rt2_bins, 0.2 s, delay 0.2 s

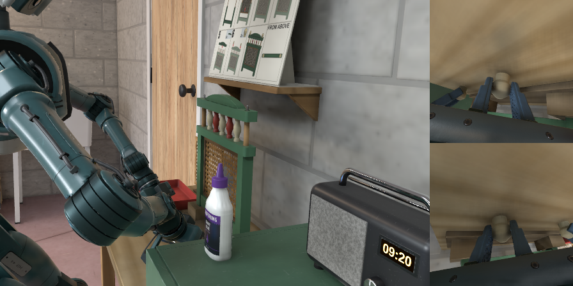R 433 -143 25, 55 38 -74, -57 82 0, 29. L 430 36 27, 38 -56 -74, 82 57 -1, 29. Base. Camera 107 -1023 499, 38 90 -20, 92 -38 3

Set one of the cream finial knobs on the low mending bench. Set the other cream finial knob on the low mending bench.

0 128 128 128 128 127 128 148 128 128 128 128 128 128 148 128 128 128
